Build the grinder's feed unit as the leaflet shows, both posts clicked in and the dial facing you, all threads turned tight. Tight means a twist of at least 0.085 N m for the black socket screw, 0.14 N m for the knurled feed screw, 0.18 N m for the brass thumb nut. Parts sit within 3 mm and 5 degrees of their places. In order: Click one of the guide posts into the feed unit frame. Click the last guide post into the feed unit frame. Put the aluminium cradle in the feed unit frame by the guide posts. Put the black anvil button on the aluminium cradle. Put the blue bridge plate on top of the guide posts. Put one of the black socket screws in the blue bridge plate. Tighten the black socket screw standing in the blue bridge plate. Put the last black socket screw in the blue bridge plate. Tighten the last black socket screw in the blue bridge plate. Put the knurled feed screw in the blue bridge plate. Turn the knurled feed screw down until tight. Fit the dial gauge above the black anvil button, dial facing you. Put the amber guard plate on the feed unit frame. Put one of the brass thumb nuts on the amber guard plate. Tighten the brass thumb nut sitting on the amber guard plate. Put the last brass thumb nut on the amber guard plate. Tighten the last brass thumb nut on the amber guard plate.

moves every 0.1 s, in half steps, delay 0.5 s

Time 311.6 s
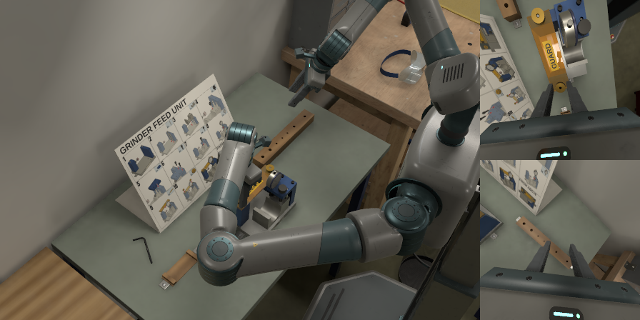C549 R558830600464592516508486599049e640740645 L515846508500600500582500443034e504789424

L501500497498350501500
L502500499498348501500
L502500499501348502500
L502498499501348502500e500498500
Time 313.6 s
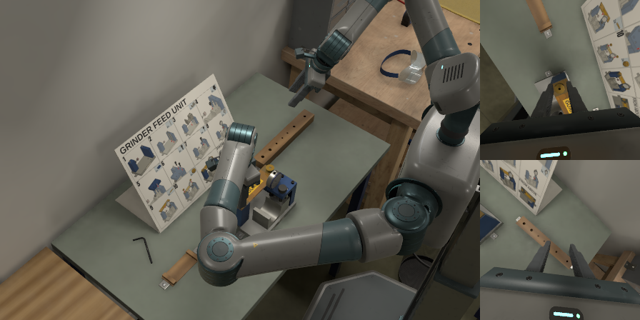C549 R558830600464592516508486599049e640740645 L515846507500600500448500586025e504789424

L501498497500652500500
L501498497500652500500
L501498497500650500500e499498498
L501498497500650500500
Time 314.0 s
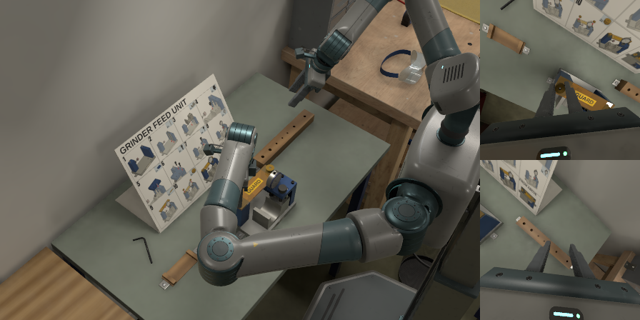C549 R558830600464592516508486599049e640740645 L515846508500600500511500599024e504789424

L499498498500650500500
L499498498500652500500
L499498498500652500500
L499498498500652500500
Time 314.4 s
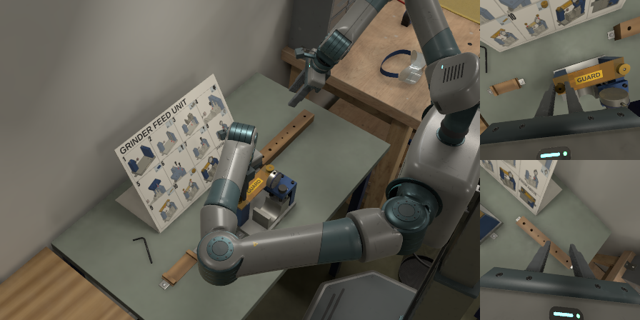C549 R558830600464592516508486599049e640740645 L515846508500600500580500560024e504789424

L499498498500650500500e500500500
L497498499500650500500
L497498499500650500500
L497498499500652500500
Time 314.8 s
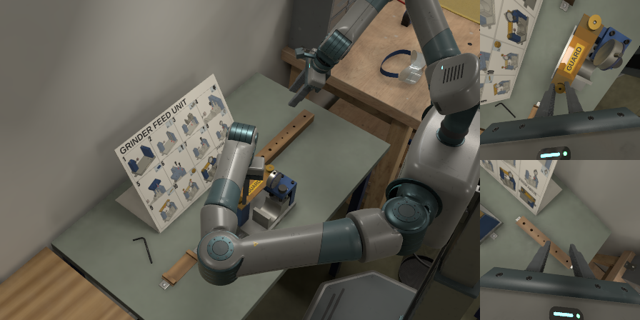C549 R558830600464592516508486599049e640740645 L515846508500600500596500473024e504789424

L497498499500652500500
L497498499500652500500e499500498
L497498499500650500500
L497498499500650500500
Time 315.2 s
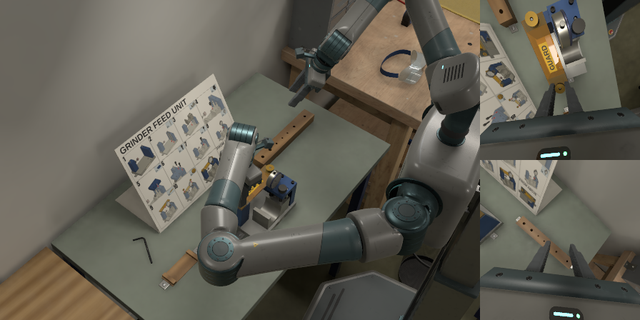C549 R558830600464592516508486599049e639740645 L515846508500600500547500412024e504789424

L497498499500636500500
L498498501500560500500
L498498501500472500510e499498504
L498498501500400500500
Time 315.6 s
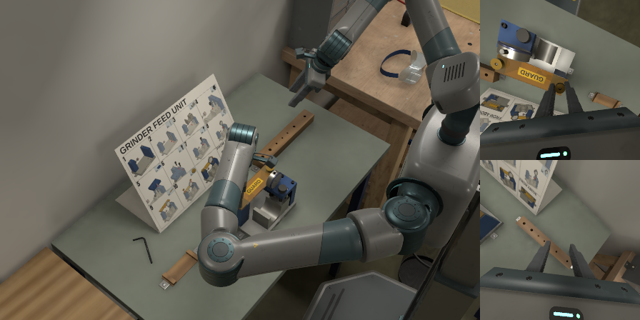C549 R558830600464592516508486599049e639740645 L515846508500600500467500405024e504789424

L498498501500366500500
L502498499500354500500
L504498499501350502500e499494498
L504498499501348502500
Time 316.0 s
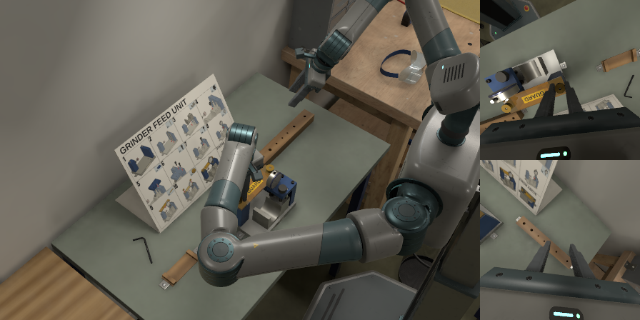C549 R558830600464592516508486599049e640740645 L515847507500600500419500441024e504790424

L504498499500348500500
L502498499500348500500
L501498497500350500500
L501498497500350500500
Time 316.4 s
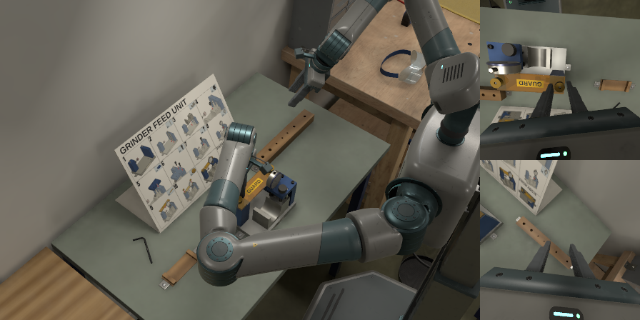C549 R557830600464592516508486599049e640740645 L514846508500600500475500403034e504789424

L502498499500350500500
L502498499500348500500e499496504
L502498499500348500500
L502498499500348500500
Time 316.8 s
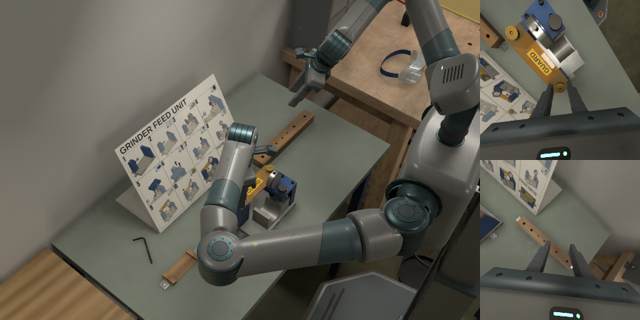C549 R558830600464592516508486599049e640740645 L515846508500600500554500416034e504789424

L502498499500350500500
L502498499500350500500
L502498499500350500500
L502498499500348500500
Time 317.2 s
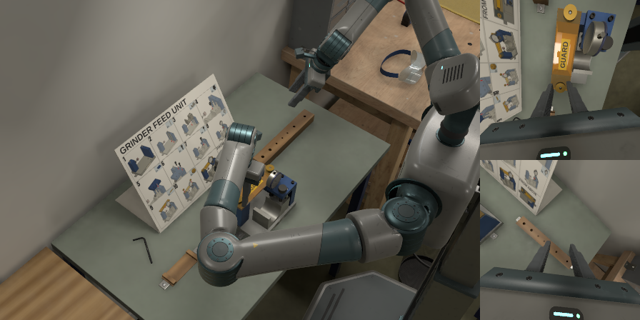C549 R558830600464592516508486599049e640741645 L515846508500600500598500481034e504789424

L502498499498348501500e499494503
L501498497498348501500
L502498499498350501500
L502500499500350500500
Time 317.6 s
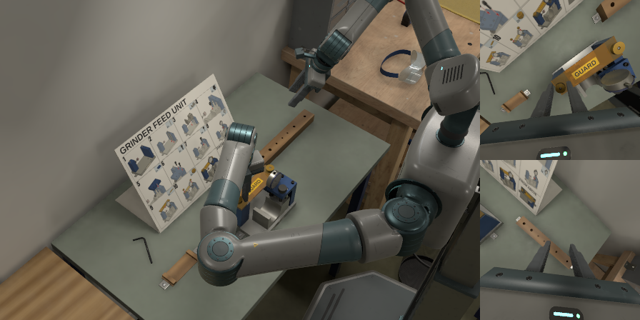C549 R558830600464592516508486599049e640741645 L515846508500600500581500558034e504789424

L502500499500356500500
L502498499500394500500
L501498497500438500500
hold
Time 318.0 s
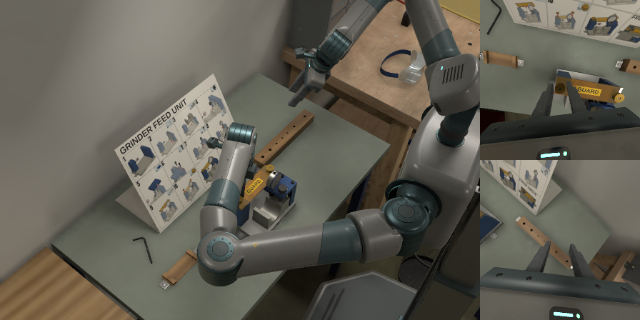C549 R558830600464592516508486599049e640740645 L515846508500600500513500599034e504788424

hold
hold
hold
L502498499500546500466
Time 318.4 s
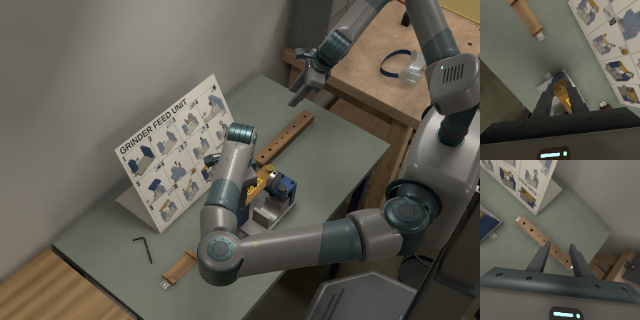C549 R558830600464592516508486599049e640741645 L515846508501600500446500584034e504789424

L502498499501590502500
L503498501501628502500e499496504
L503498501501644502500
L502498499500650500500
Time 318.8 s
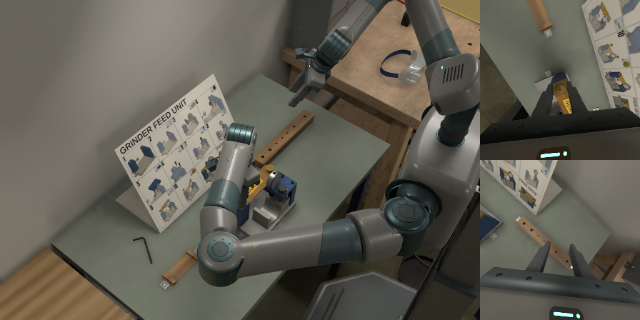C549 R558830600464592516508486599049e640740645 L515846508501600500441500580034e504789424

L502498499500652500500
L502498499502652499500
L501498497502650499500
L501498497502650499500e501502502
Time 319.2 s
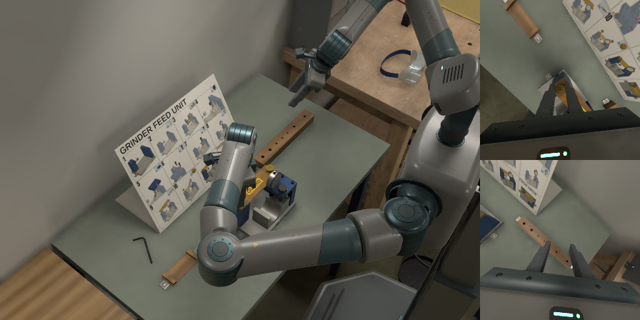C549 R557830600464592516508486599049e640740645 L515846508500600500481500598024e504788424

L501498497502650499500
L501498497502652499500
L501498497500652500500
L501498496500650500500e500498500
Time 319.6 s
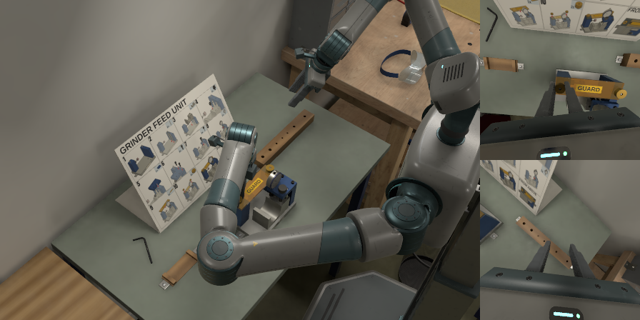C549 R558830600464592516508486599049e640740645 L515846508500600500550500587024e504789424

L499498496500650500500
L499498496500650500500
L499498496499652498500
L497498497499650498500
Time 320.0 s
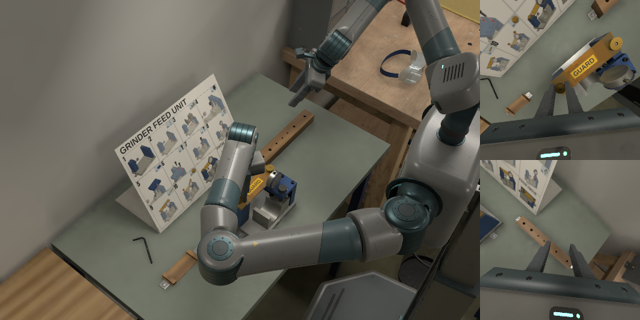C549 R558830600464592516508486599049e640740645 L515847508500600500599500513024e504789424

L497498497500650500500e500498500
L497498497500650500500
L497498497500650500500
L496498499500652500500
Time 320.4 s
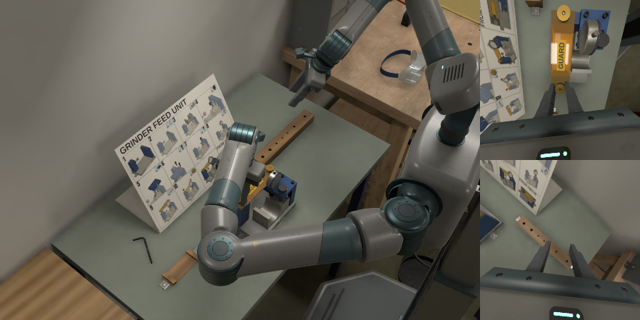C549 R558830600464592516508486599049e640740645 L515847508500600500578500437024e504789424

L496498499501652502500
L496498499501652502500e499498504
L496498499501636502500
L496498501501560502500
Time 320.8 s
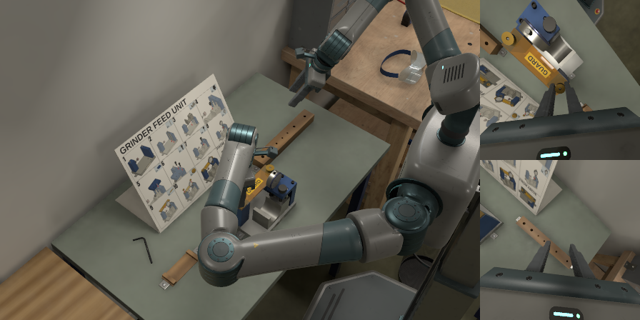C549 R558830600464592516508486599049e640740645 L515847508500600500518500402024e504789424

L496498501501472502510
L496498501501400502500
L496498501501364502500e500500500
L502498499501352502500
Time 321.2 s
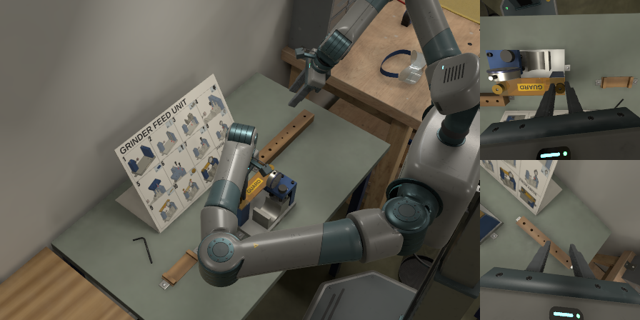C549 R558830600464592516508486599049e640740645 L515847507501600500433500426024e504789424

L504498499501350502500
L504498499500350500500
L504498499500348500500e499500498
L502498499500348500500
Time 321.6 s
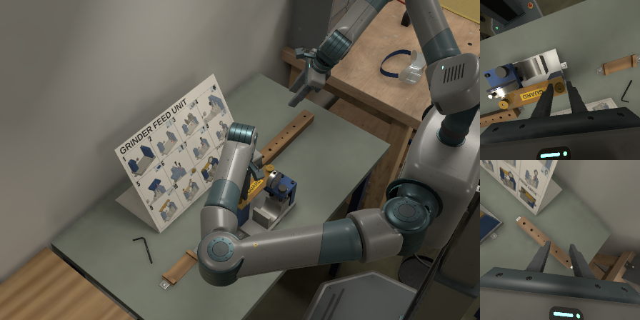C549 R557830600464592516508486599049e640740645 L514847508500600500439500420034e504789424

L502498499500348500500
L502498499500350500500
L502498499500350500500e499500498
L502498499500350500500
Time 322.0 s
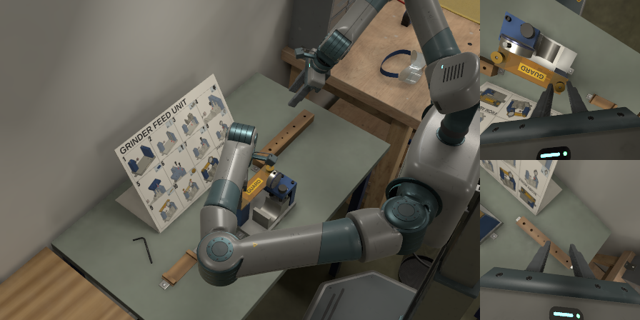C549 R558830600464592516508486599049e640740645 L515847508500600500515500401034e504789424

L501498497500348500500
L502498499500348500500
L502498499501348502500e499496498
L502500499501350502500
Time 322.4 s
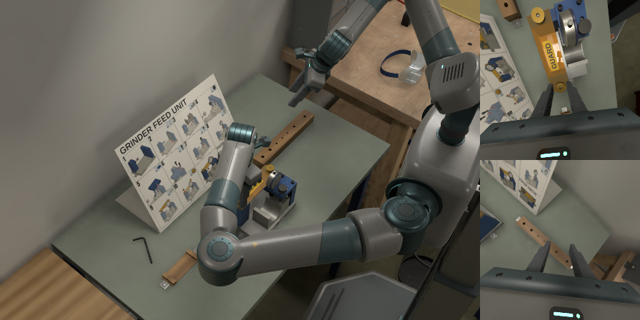C549 R558830600464592516508486599049e640740645 L515847508500600500582500443034e504789424

L502498499498350501500
L502498499500350500500
L502498499500348500500
L501498497500348500500
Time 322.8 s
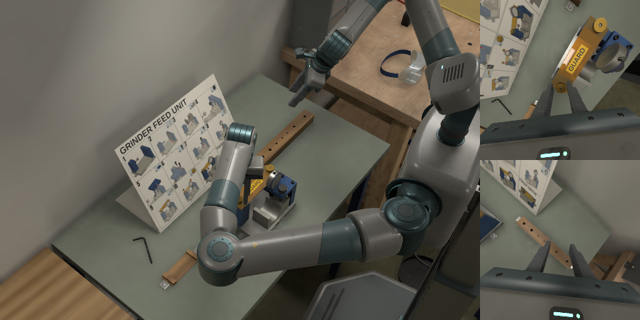C549 R558830600464592516508486599049e640740645 L515847508501600500598499521034e504789424

L501498497500348500500e500498500
L501498497500350500500
L502498499500356500500
L504500499500394500500
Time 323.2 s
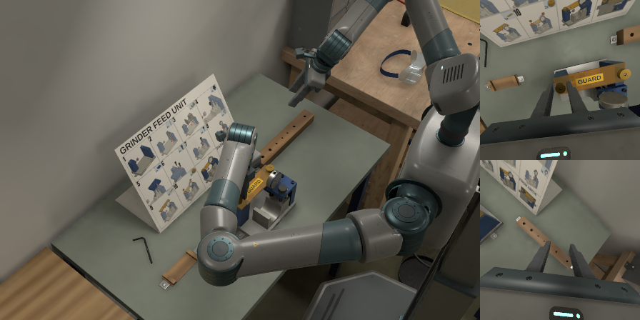C549 R558830600464592516508486599049e640740645 L515847508500600500552500585034e504789424

hold
L502498499
hold
L502498499500498500500
